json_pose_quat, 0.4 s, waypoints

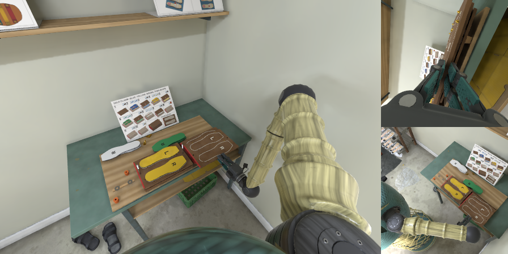R 565 -459 60, 99 10 -1, -1 0 -100, 11. Base. Camera 125 -38 843, 67 -32 -67, -43 -90 0
{"arm": {"position": [0.565, -0.459, 0.060], "rotation": [0.524, -0.526, 0.475, -0.472], "gripper": 0.011}, "base": [0.000, 0.000, 0.000]}

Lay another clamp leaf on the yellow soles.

{"arm": {"position": [0.566, -0.459, 0.061], "gripper": 0.020}}
